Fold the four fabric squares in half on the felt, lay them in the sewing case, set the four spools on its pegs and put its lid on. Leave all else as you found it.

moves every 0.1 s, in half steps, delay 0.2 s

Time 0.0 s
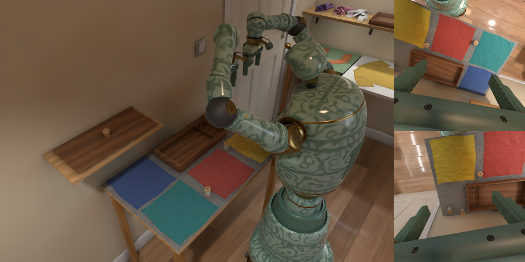C539 R562669565500600500442500419110e620632606 L526653492500600501442501418110e518630428

hold
L502500499 B497498498
B490491493
R504498500 L504498500 B480483487
B472476481
B467472478
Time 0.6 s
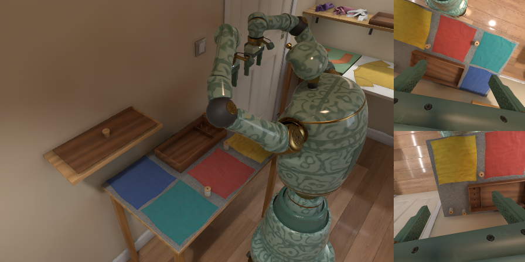C539 R568670567501600500440501420110e627632606 L531653495501600501441501419110e522631431

B465471477
B468473478
B473477481
L497500499 B481484487
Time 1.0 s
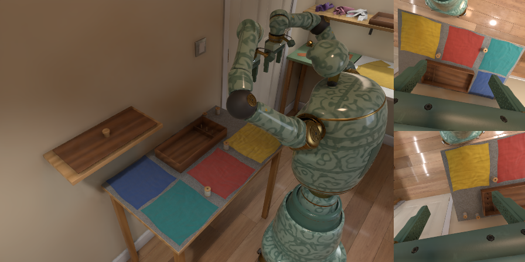C539 R594669572500600500435500424110e654632608 L552653502500600501436501424110e537630439

B491492494
hold
hold
hold
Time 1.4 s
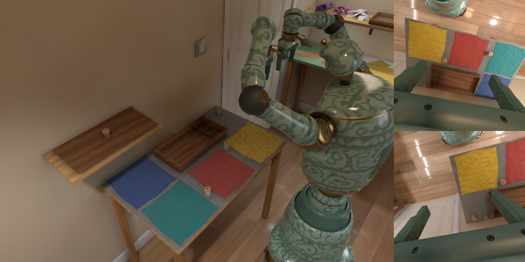C539 R603669573500600500433500425110e664632608 L559653505500600501434501425110e543630442

hold
hold
R499500498
R496502497498500501500
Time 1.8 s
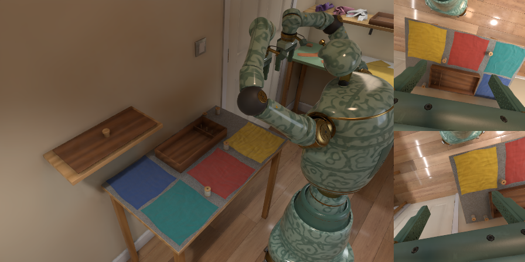C539 R602669573500600500433500425110e664632608 L558652505500600501434501425110e543630442

R496504493495498503500
R494504489493496504500e499504503
R490506485491496505500e499504503
R486508478487496505500e497506504
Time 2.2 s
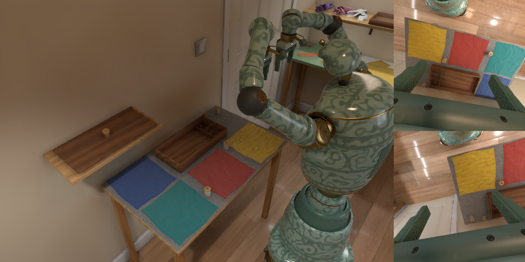C539 R601670572499600497434497425110e663633608 L558653505500600501434501425110e543630442

R485510472482496508500e498514508
R482510467478496510500e499516510
R480508463476498511500e496516509
R478506455472498511500e497518511
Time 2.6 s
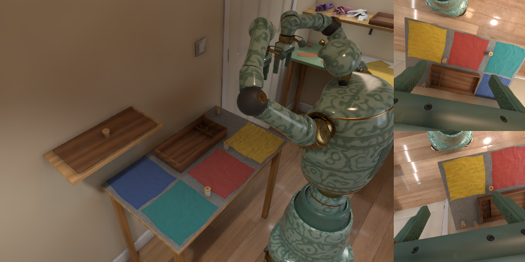C539 R598672566494599484437484424110e662636609 L558653505500600501434501425110e543631442

R474502448466500512500e495522512
R473496444461502512500e497520511
R472490440457504513500e500520512
R470482437452508513500e498524513
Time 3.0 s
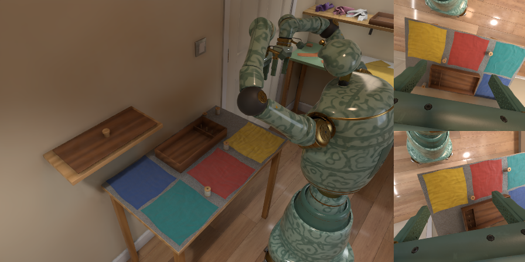C539 R592673556486591461439461431110e661640611 L558653505500600501434501425110e543630442

R469472435448512513500e499528514
R465460437442516511500e496530514
R462450443438520507500e497534515
R460440453433524503500e498540517
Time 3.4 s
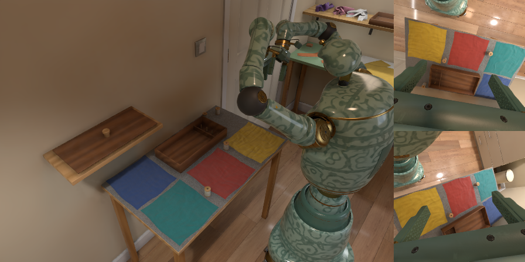C539 R586667542475569432438435456110e661645614 L558653505500600501434501425110e543630442

R457432467429530500500e500540516
R450426484427534497500e499540514
R445426503424538492500e502538515
R440430524422540486500e503540514
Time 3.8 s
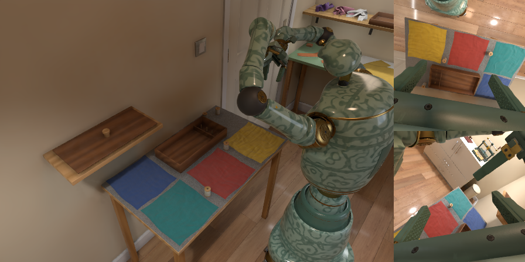C539 R576653535459530414433426506110e660652617 L558653505500600501434501425110e543630442

R435438547420544480500e502540512
R431454570420548476500e501540511
R430476589420550471500
R435500605423552467500
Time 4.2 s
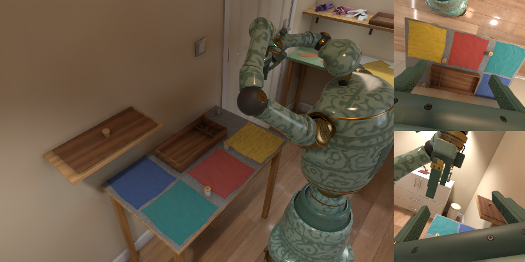C539 R562641544434491426436457563110e661660619 L558653505500600501434501425110e543630442

R440526618424554462500e505544509
R449556622427554458500e504544507
R462588622431556454500e506544506
R478610617436556451500e507542505
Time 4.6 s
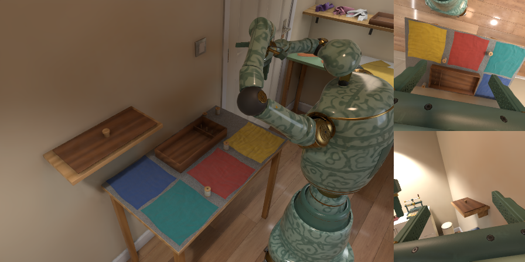C539 R549646567408484465463516591110e662669621 L558653505500600501434501425110e543630442

R497624607447554449500e506536503
R517612589474550453500e506524503
R533586568504544454500e506508503
R543566556520536454500e500498500
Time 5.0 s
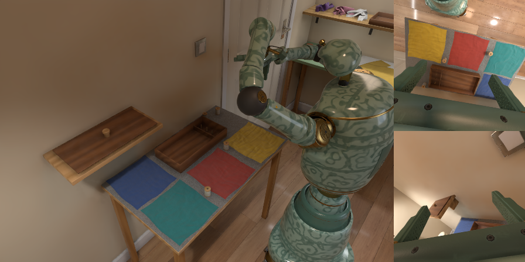C539 R547670590401513505511553584110e663676622 L558653505500600501434501425110e543630442

R546572550513532449500e492502498
R547592547492534445500e484514495
R549608539474538446500e475522491
R549616530458546453500e472532490
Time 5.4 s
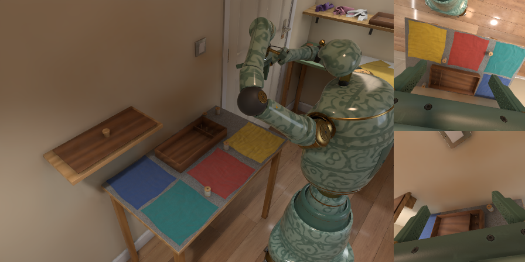C539 R556687601416546530548537579110e662678622 L558653505500600501434501425110e543630442

R542616518445556462500e471542489
R532606508440560474500e472544486
R525596500444562481500e476544486
R527588494449560482500e481542486
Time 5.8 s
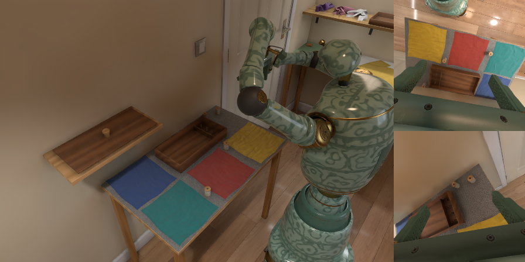C539 R565711606446578532582541540110e657686620 L558653505500600501434501425110e543630442

R527580492456556483500e482540485
R527572487461554483500e485538485
R528566485467550482500e485536485
R525558484472546483500e488532486
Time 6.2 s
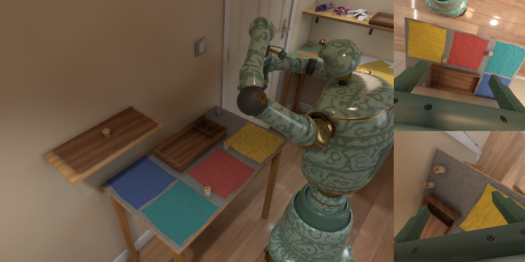C539 R571729604469593521593534488110e654695617 L558653505500600501434501425110e543630442

R525552484475542484500e490530485
R523546483480538484500e492528486
R521540484482534485500e492524486
R519534485485528485500e494520489
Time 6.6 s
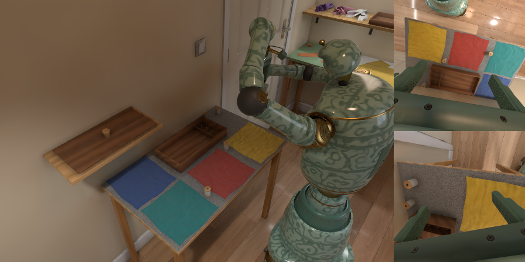C539 R576740601487599510587517454110e651702614 L558653505500600501434501425110e543630442

R517528486489522488500e495518491
R514522488491518491500e498516492
R511516491492516493500e499512494
R508510493494512494500e497508495
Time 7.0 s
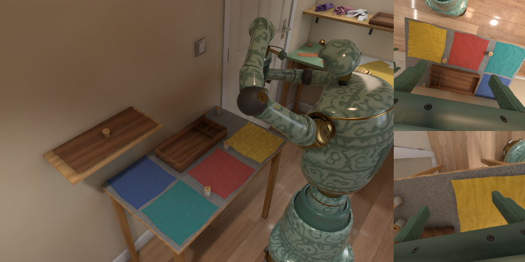C539 R579747598497600502578504438110e651706611 L558653505500600501434501425110e543630442

R504508495
R502502499499502498500
hold
R502498499
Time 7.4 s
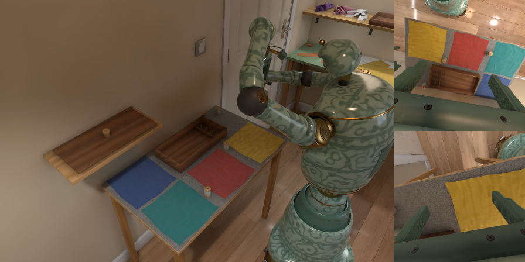C539 R580749597500600500575500433110e650707611 L558653505500600501434501425110e543630442

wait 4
L501500502
L502504504502504499500
L502508508503506496500
L504510511502510495500
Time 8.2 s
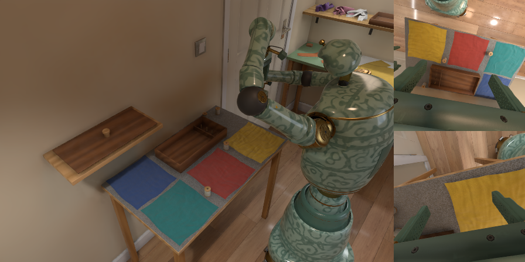C539 R581749597500600500575500433110e650707611 L558653505500600501434501425110e543631442

L504514516503512494500e494506506
L507518521505514493500e494508506
L511520524509516491500e489514509
L514522529509518488500e485518510
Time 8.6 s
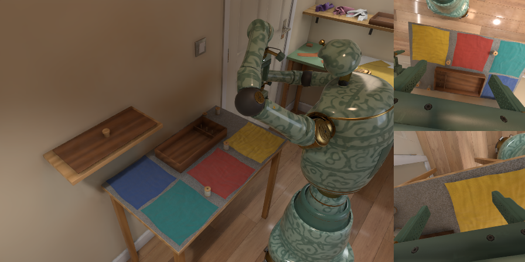C539 R581749597500600500575500433110e650707611 L559656508504600503428505431110e541632444

L518524533512520484500e484520513
L523528538513520482500e483524514
L528528539516520480500e483526514
L535526542519520476500e481530515
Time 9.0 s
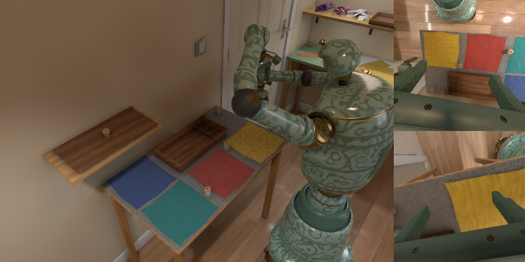C539 R581749597500600500575500433110e650707611 L562661515515599509420517442110e538637447

L543524545520520471500e480534513
L549520548523518467500e479538516
L553514551525516463500e480540513
L556506551527512458500e481542515
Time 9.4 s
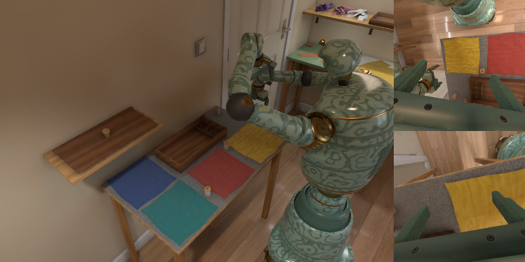C539 R581749597500600500575500433110e650707611 L569666525535592518418539459110e534644450

L559498552528506452500e480550513
L559488552528502448500e481552511
L554478552527496446500e482554508
L545468553525490443500e483558507
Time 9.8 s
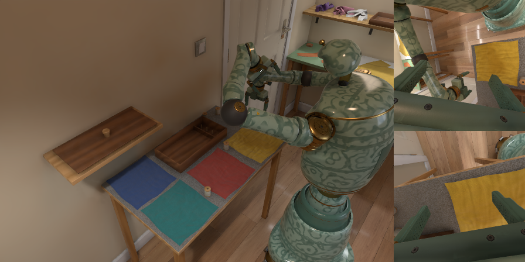C539 R581749597500600500575500433110e650707611 L581668536562572531432569476110e530653454

L531460556522482437500e486560508
L515456560521476434500e488564507
L495456562517470431500e490566503
L475462562510464431500e493568499
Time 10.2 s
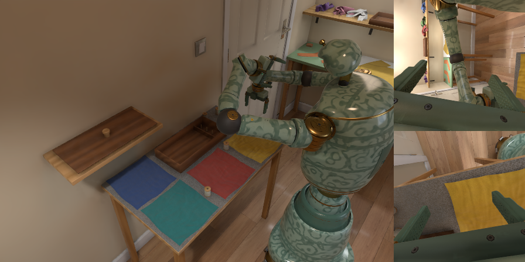C539 R581749597500600500575500433110e650707611 L589661548582533547470594486110e527665456

L452472563503458432500e496568497
L431490566496452431500e499570494
L415512565488448433500e503572496
L402540566480446435500e504572500
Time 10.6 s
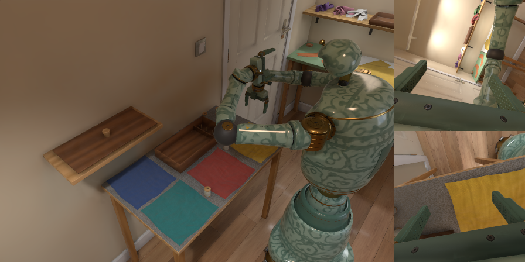C539 R581749597500600500575500433110e650707611 L582654562571490570522597492110e526679456

L396570564473444439500
L399606561464444442500
L408634553455446447500e518570515
L423660543448450451500e522572522
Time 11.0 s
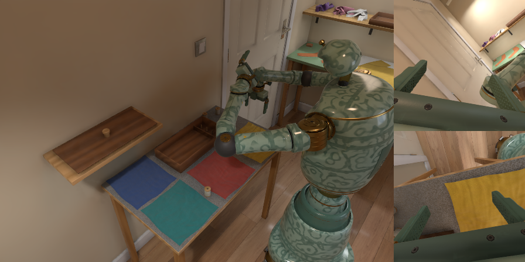C539 R581749597500600500575500433110e650707611 L564662574536478591561579495110e526690456

L442680532442454452500e524568528
L460690518436458446500e526564534
L478688501433458437500e528554537
L491674484436454426500e524542539
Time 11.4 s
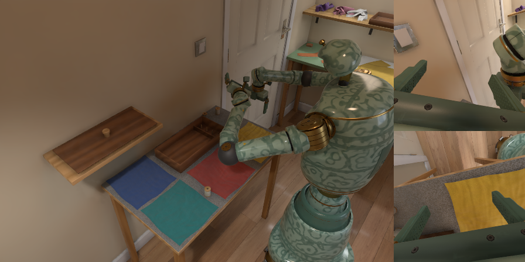C539 R581749597500600500575500433110e650707611 L545699584493512599590544500110e532708462

L496646472444446419500
L495608466453442423500
L495574466463438429500e507500528
L497552465470436437500e503492526
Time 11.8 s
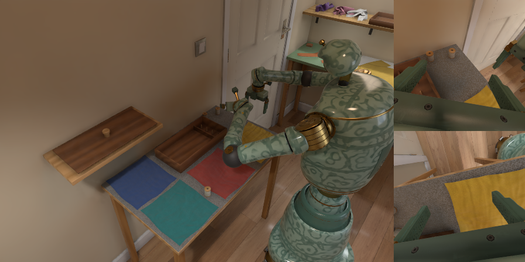C539 R581749597500600500575500433110e650707611 L543734581483559579596493526110e536715469

L496540468473436444500e501492522
L497530470476438449500
L497522470478438455500
L500518470479440461500
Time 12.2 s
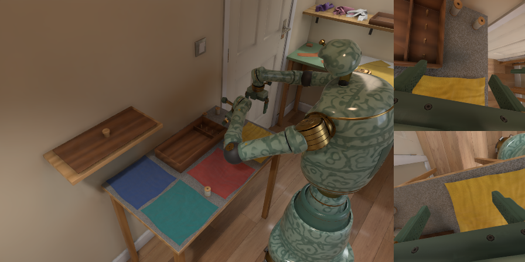C539 R581749597500600500575500433110e650707611 L542745574485581557563464568110e537714474

L501514470479442466500
L502510471481442469500
L502508474481444474500e502494517
L502504474481448478500e504496516
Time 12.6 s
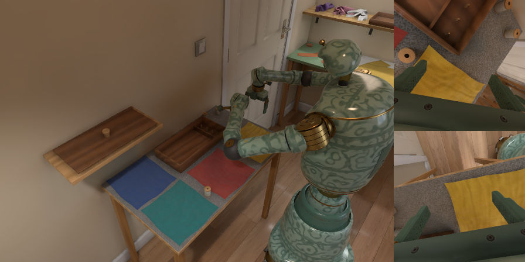C539 R581749597500600500575500433110e650707611 L542749569488591540522463590110e537712476

L503502476482452480500e502494515
L504500477484454484500e501492513
L503500480483456486500e501492513
L503498480484460488500e502492512
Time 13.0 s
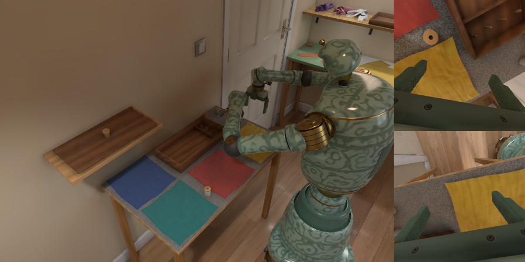C539 R581749597500600500575500433110e650707611 L542750563494597523475477594110e537711480

L502496483486464492500e501494511
L501494486487468493500e501494511
L501496486488470495500e500496509
L502496487491474496500e501496506
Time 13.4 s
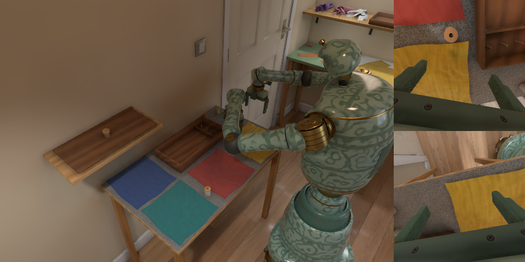C539 R581749597500600500575500433110e650707611 L543750559497599511447489584110e537709482

L501496490492478498500e501496506
L500496491492482498500e501496506
L502496492494484497500e500498504
L502496495495488498500
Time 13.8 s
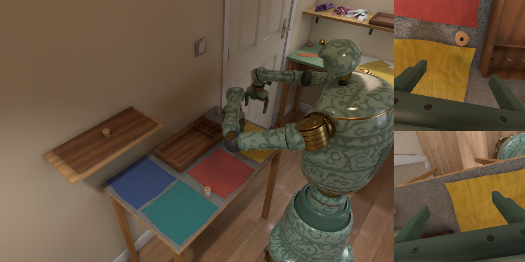C539 R581749597500600500575500433110e650707611 L543749556499600504432497573110e537708484

L500496496497490499500
hold
L501498497500498500500
hold
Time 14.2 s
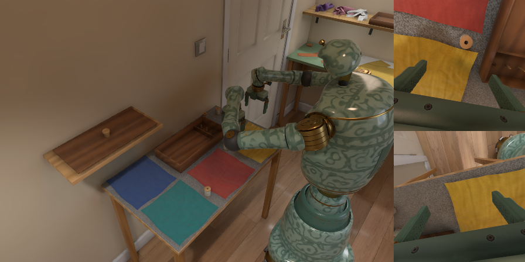C539 R581749597500600500575500433110e650707611 L543749555500600501426500567110e537708484

hold
R494526501500500500486 L500526504498500501486
R489552501500500500473 L499552510498500501473e524538510
R487560501 L498562513
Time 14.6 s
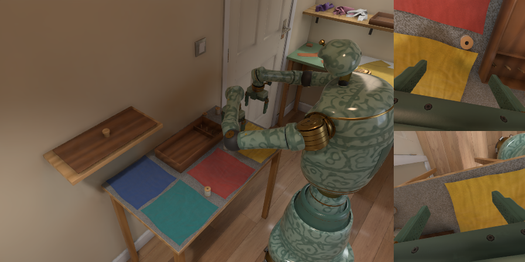C539 R580751597500600500575500433100e650708610 L543750556500600500426500567095e538709485

R487554501503500501486 L500556512500500500486
R490550499 L500548509
R493546499501500502486 L499544507502500499486
R494538501 L501540506
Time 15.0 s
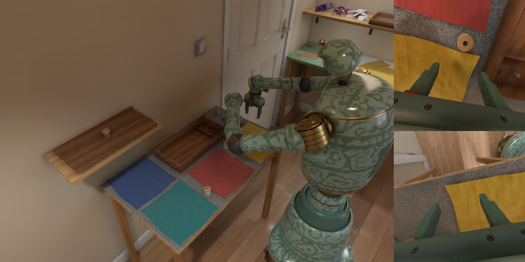C539 R577763597501600500575500433069e649715605 L542763558500600499426501567069e543716487

R496534502 L500534504501500502500
R498528501 L500528500
R502524499 L500524500
R502520499 L502520499
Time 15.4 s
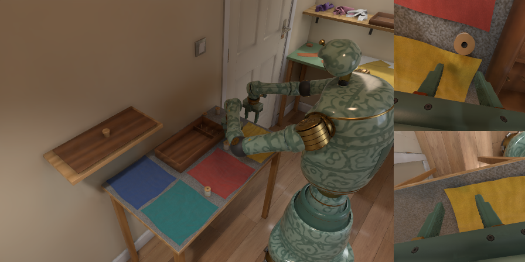C539 R576771598500600500575500433055e648719603 L542771559500600499426500567055e546720487

R500518500 L502518499
R499516498 L502514499
R500512500 L500510500
L500506500
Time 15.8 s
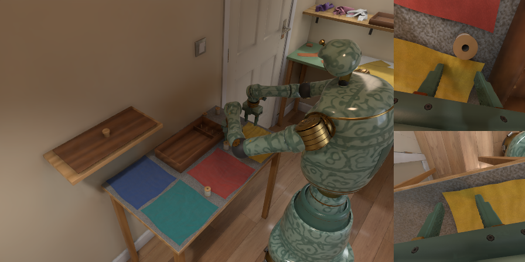C539 R576775598500600500575500433055e649721601 L542775559500600500426500567055e547722487

R502500499
hold
hold
hold
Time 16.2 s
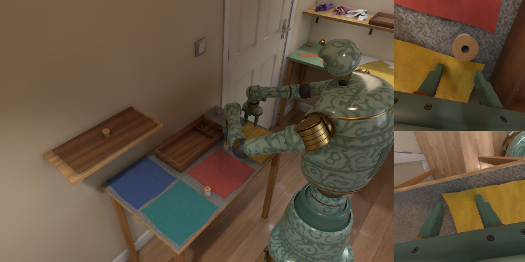C539 R576776598500600500575500433055e649721601 L542776559500600500426500567055e547722487

hold
L501498497
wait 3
R506502494 L502500499
R510504490 L504502498
R510504492 L504502498
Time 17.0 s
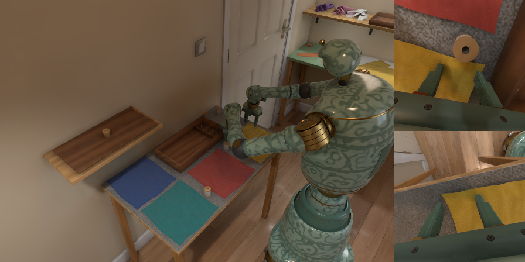C539 R577776598500600500575500433055e649721601 L542776559500600500426500567055e547722487

R504500495
hold
hold
R500502500 L502502499
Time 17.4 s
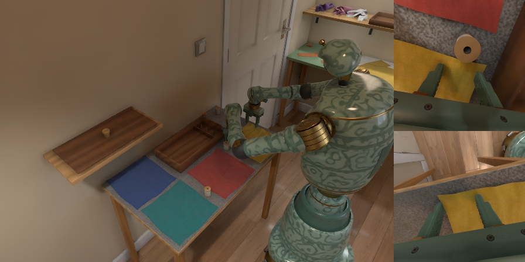C539 R578777596500600500575500433055e650722601 L542776559500600500426500567055e547722487

L502504499
hold
hold
hold
